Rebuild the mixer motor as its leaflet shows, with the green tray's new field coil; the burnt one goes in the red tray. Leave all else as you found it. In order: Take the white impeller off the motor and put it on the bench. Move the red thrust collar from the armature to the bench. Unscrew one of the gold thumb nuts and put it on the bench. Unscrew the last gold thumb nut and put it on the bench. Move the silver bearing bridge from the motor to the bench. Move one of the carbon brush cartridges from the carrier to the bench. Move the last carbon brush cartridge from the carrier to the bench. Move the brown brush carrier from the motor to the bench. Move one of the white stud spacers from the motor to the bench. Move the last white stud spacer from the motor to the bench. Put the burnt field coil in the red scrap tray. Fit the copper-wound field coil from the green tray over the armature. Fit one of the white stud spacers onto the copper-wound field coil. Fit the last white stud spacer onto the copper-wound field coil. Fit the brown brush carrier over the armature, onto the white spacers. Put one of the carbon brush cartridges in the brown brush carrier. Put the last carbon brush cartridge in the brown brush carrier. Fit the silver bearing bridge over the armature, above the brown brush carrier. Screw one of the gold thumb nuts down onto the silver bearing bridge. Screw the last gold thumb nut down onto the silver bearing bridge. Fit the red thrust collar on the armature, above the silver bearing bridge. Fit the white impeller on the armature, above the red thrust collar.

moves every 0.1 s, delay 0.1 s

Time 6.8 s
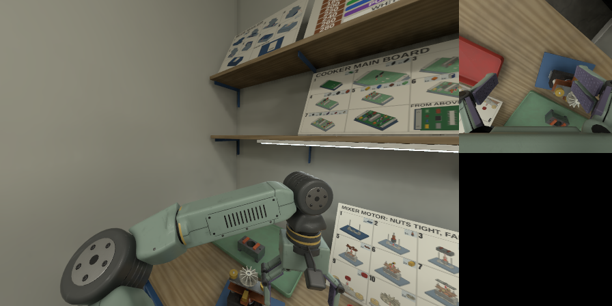C507 R540589318500600500402500518120e455554303 E510507

hold
E497512
E492538
E485572
E480599
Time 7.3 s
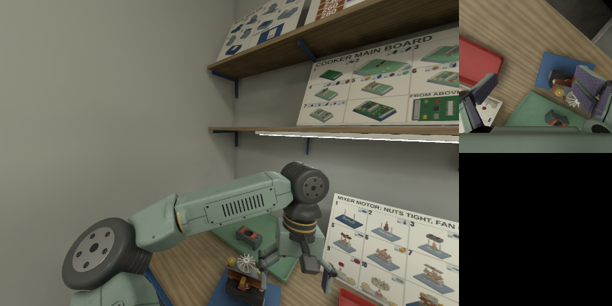C512 R538587318500600500401500517120e453552302 E509512

E477609
E479599
E485570
hold
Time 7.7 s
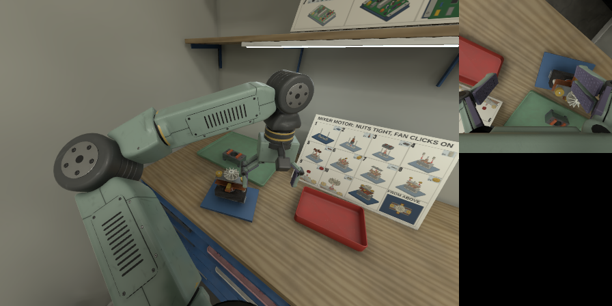C537 R529575323500600500400500507120e446540299 E504537

hold
hold
hold
hold
hold
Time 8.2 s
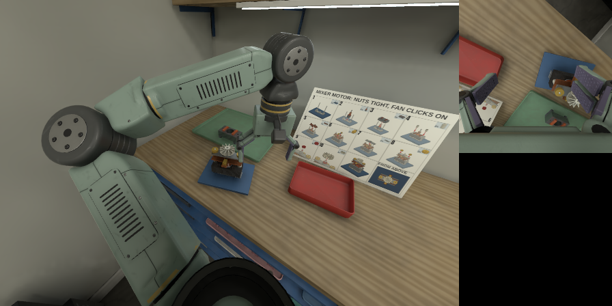C542 R527573325500600500400500505120e445538299 E503542

R499500501500498500460
R493500506500490500460
R486500512500480500460
R475499522500471500460
R467499529500467500460
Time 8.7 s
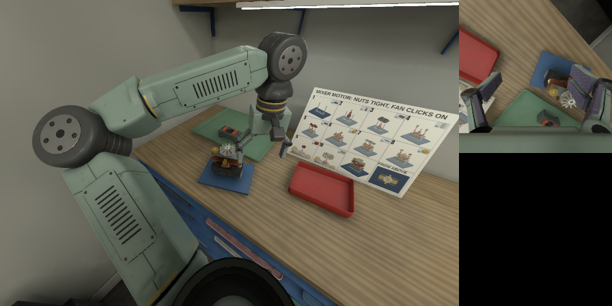C542 R524573328500600500401500490106e443537297 E503542

R463499532500465500500e490492480
R463499532500465500500e493490481
R468498528501469501500e496492487
R474499523501474501500e496501496
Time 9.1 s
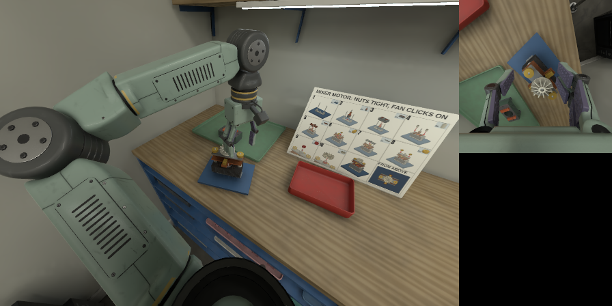C542 R510572340501600499418500443070e439534289 E503542

R481499517501479500500e496509503
R486500512500484500500e497507502
R492500507500488501500
R496500503501491501500
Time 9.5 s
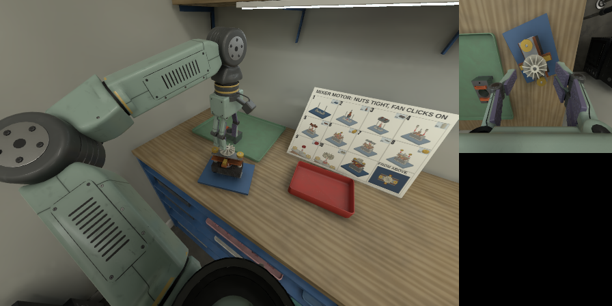C542 R501572348501600499441500419066e438536289 E503542

hold
R500500501500499500500
hold
R500500500
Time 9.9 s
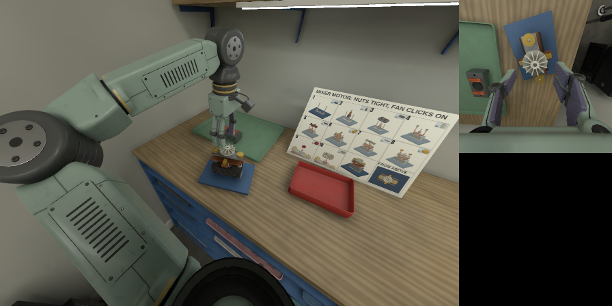C542 R500572349500600500448500415066e438535288 E503542

hold
hold
hold
R500500499
hold
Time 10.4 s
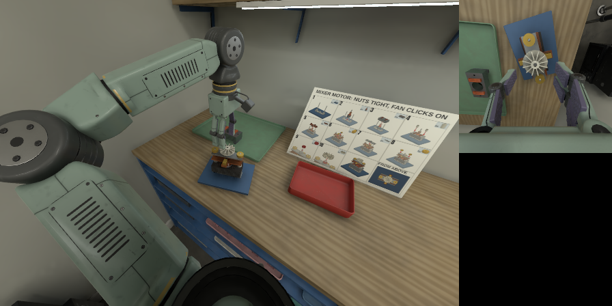C542 R499572349500600500448500415066e438535288 E503542

hold
hold
R501505500
R503511499
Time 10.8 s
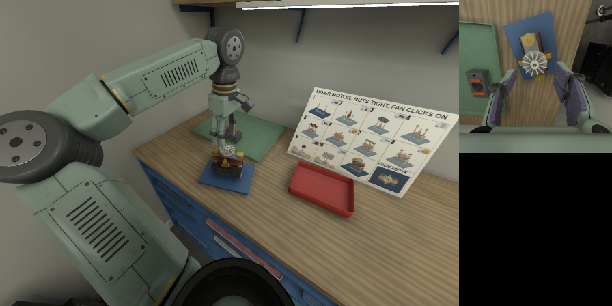C542 R500572349500600500448500415066e438535288 E503542

R503516498
R503517498
R502515499
R501511500
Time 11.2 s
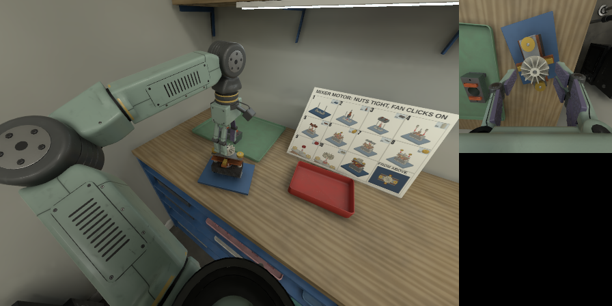C542 R501579348500600500448500415066e436537288 E503542

R500507500
R500504500
R500502500
hold
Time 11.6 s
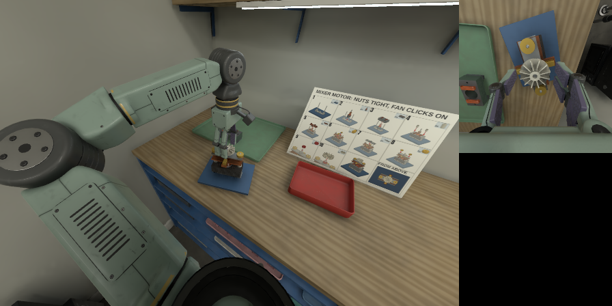C542 R501581348500600500448500415066e436538289 E503542

hold
R500500500500500500475
hold
hold
hold
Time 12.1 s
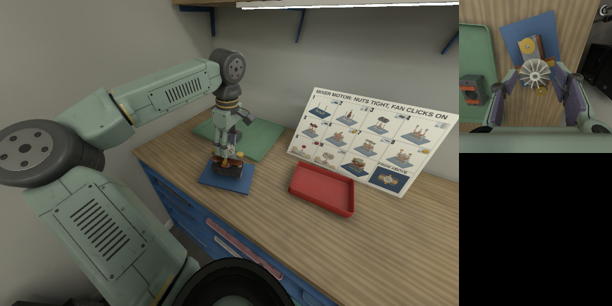C542 R501581348500600500448500415059e436539289 E503542

hold
hold
hold
hold
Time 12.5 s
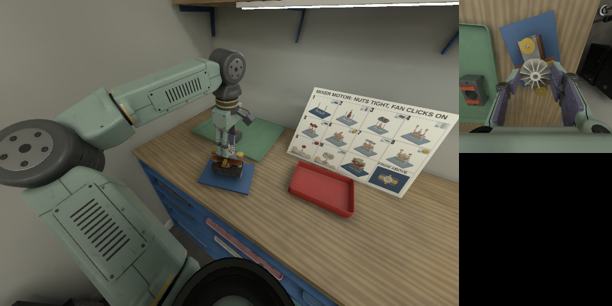C542 R501581348500600500448500415052e436539289 E503542

hold
R500497500
R500494500
R500489500
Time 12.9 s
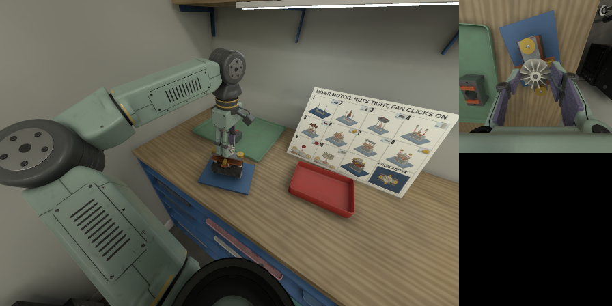C542 R501581348500600500448500415051e436538289 E503542

R502487499
R510488494500502500500
R521491488500504500500
R532497482500505500500
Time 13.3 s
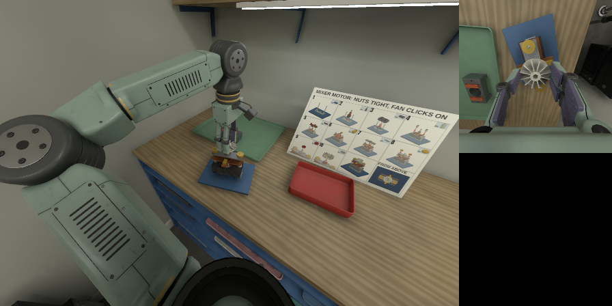C542 R503577347500600500447500415051e437537289 E503542

R538505479500506500500e510503516
R540514478500506500500e510512522
R537522479500505499500e510512521
R533530481500504499500
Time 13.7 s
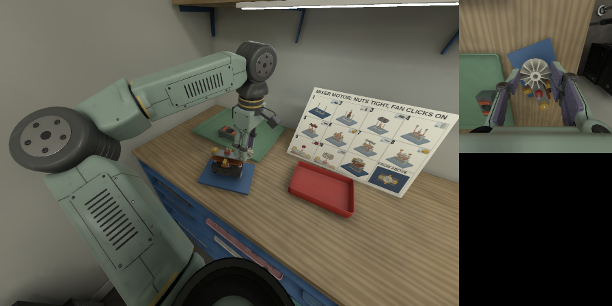C542 R518578339499600500440500420051e442537295 E503542

R528536485499504499500
R522542488499503499500
R517545491500503500500
R510541494
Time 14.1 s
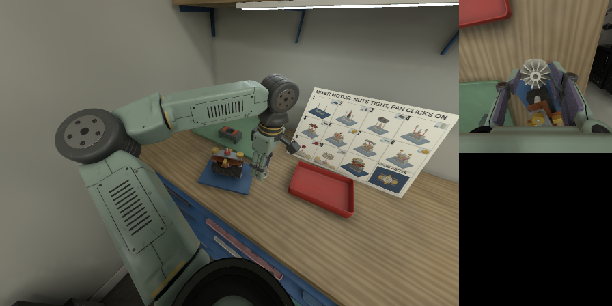C542 R530594332500600500435500424051e446542303 E503542

R506537496500501499500
R503530498500501499500
R501523499
R500515500
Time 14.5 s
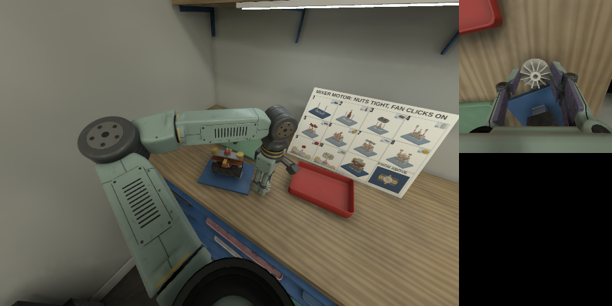C542 R534610330500600500434500425051e446548307 E503542

R500510500
R499505500
hold
hold
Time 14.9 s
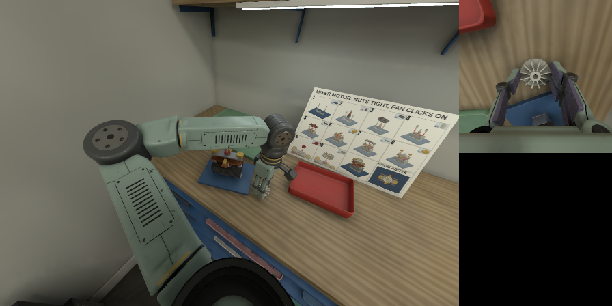C542 R534615330500600500433500425051e446550307 E503542

hold
R500501500500500500515
R500501500500500500511
hold
hold
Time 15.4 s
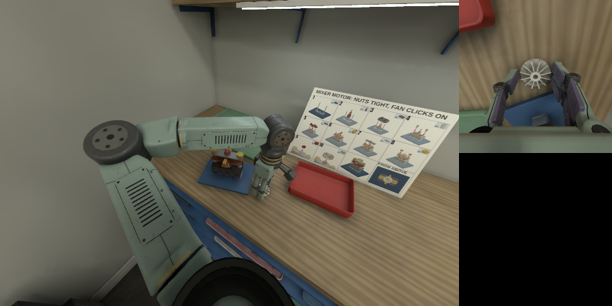C542 R534615330500600500433500425061e446550307 E503542

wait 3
R500499500
R500497500
R500492500
R500491500
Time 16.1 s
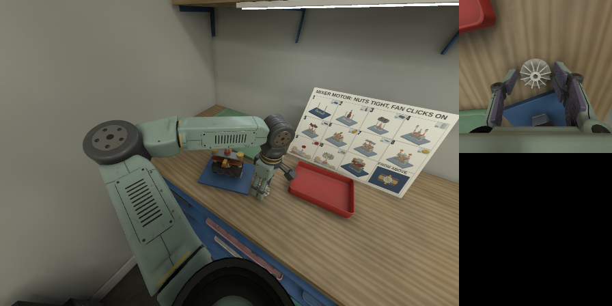C542 R534614330500600500433500425063e446550307 E503542

R500493500
R500496501
hold
hold
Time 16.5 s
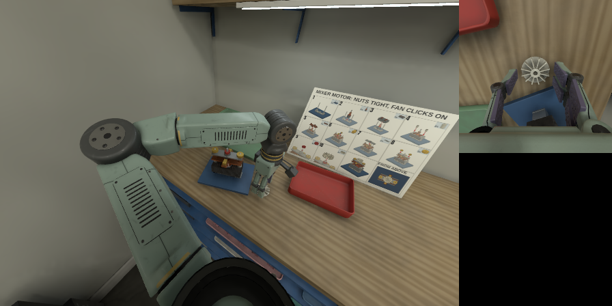C542 R534611330500600500433500425062e446549307 E503542

hold
R500491500500501500470
R499480500500503500500
R496467501500507500500
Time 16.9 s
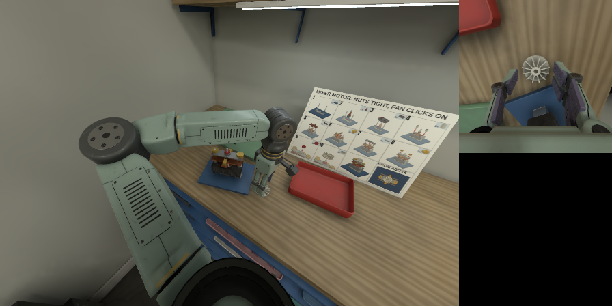C542 R534609330500600500433500426058e446548307 E503542

R493458504500511500500
R487454508500515500500
R481455511500519500500
R473460515500525500500
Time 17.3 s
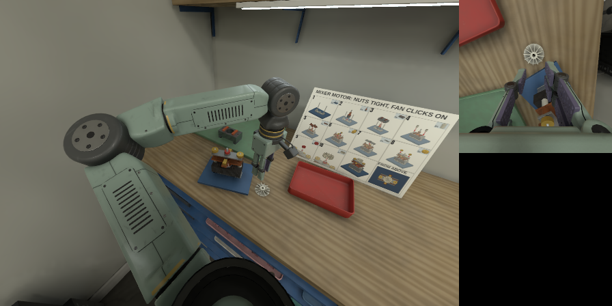C542 R529591333501600500420501440033e445544304 E503542

R466467519500530501500e489506492
R461477522499533501500e487500486
R460486522499534501500e487495482
R463494521500532501500e488497484
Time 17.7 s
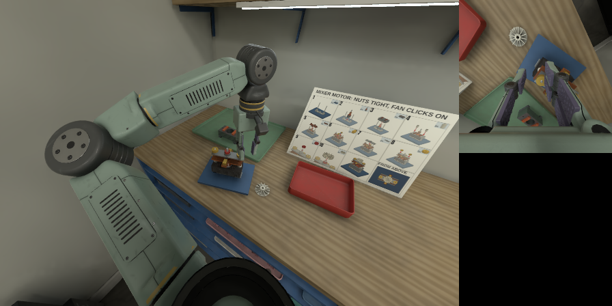C542 R515578341501600500402501481033e440545299 E503542

R470499517501527501500e491504491
R478502512501521501500e493502492
R485503508500517500500e495496491
R491503505500512500500e497497495
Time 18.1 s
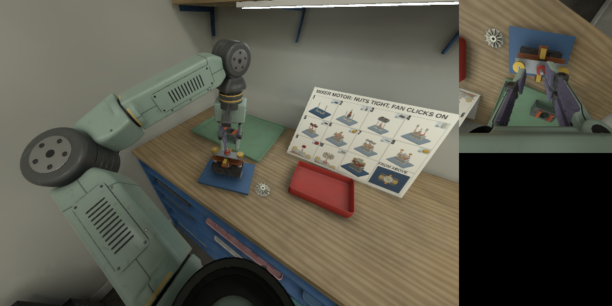C542 R503577347500600500402500518033e436545294 E503542

R496502503500508501500
R499502501500505501500
hold
R500500500
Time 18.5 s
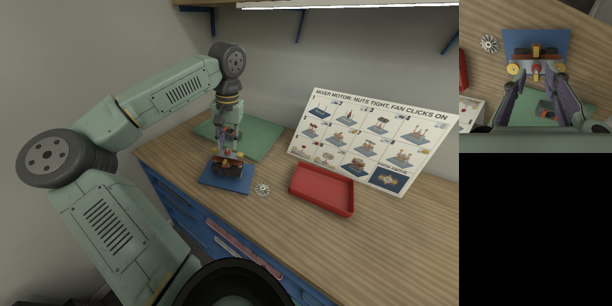C542 R501578348500600499404500529033e435545293 E503542

hold
R500501500
R500509500
R499516500
R499515500
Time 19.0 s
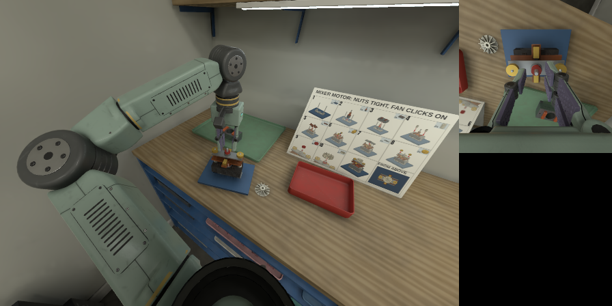C542 R501581348500600500404500529033e435546293 E503542

R500510500
R500504500501499500500
hold
hold
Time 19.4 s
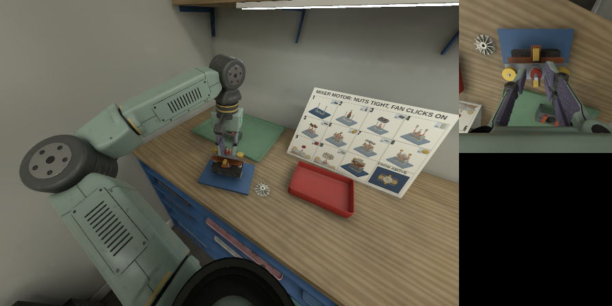C542 R501584348500600500404500528033e434548293 E503542

hold
R500500500500500500477
hold
hold
hold
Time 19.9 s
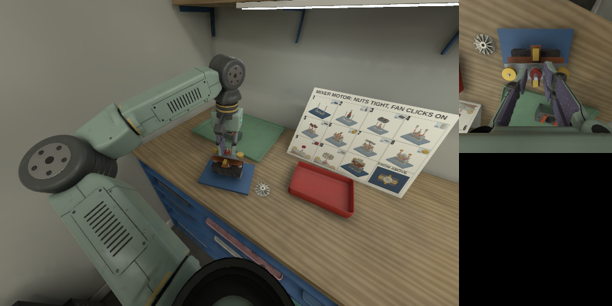C542 R501584348500600500404500528025e434548293 E503542

hold
hold
hold
hold
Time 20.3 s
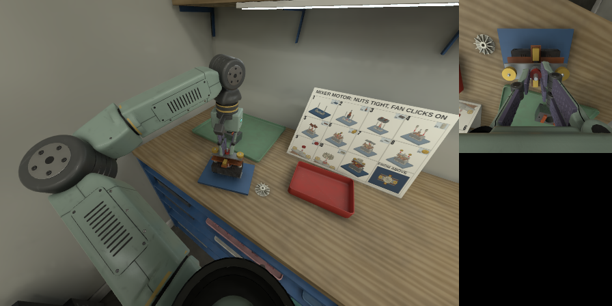C542 R501584348500600500404500528018e434548293 E503542

R500499500
R500495500
R500490500
R500486500
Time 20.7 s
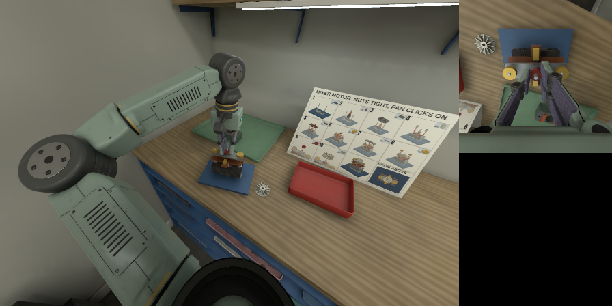C542 R501583348500600500404500528017e434548293 E503542

R502485499
R511488494500502500500
R522493488500504500500
R533500481500504500500
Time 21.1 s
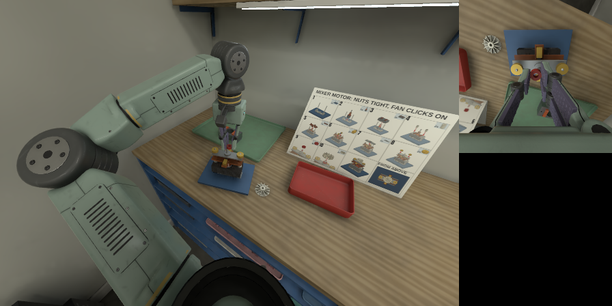C542 R504577347500600501405500530017e436545293 E503542

R540507477499504500500e512492510
R543511475499504499500
R542514475500504499500
R541517476500504499500
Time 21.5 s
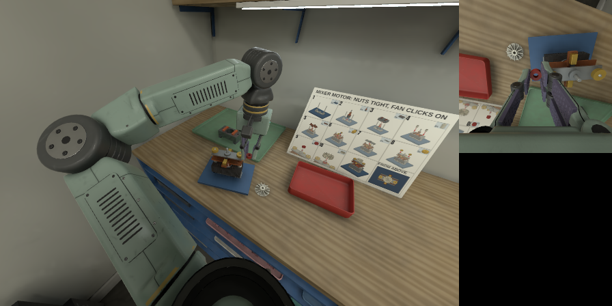C542 R521580337500600500407500536017e441542298 E503542

R541521476499504499500
R540525477499503499500
R536527479500503500500
R532532481500503500500e521517525
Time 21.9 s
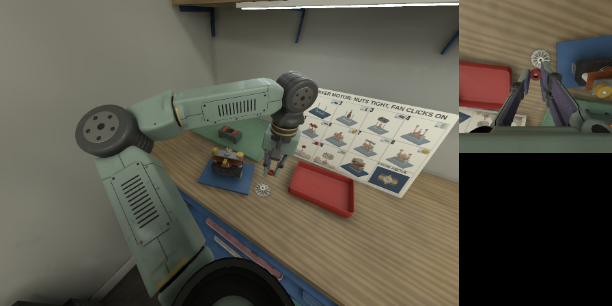C542 R538590327500600500409500541018e450541306 E503542

R529536483500503499500e520523525
R523537487500503499500e516519519
R515535491500502499500
R508530495500502499500
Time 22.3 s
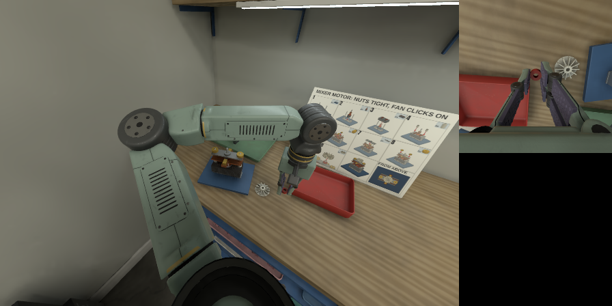C542 R550605320500600500411500545018e459548316 E503542

R504524499
R501515500
R500510500
R500505500
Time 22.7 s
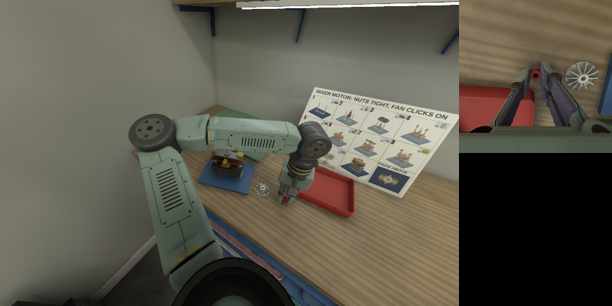C542 R551614319500600500411500546018e461552319 E503542

R500502500
hold
hold
R500500500500500500518
hold
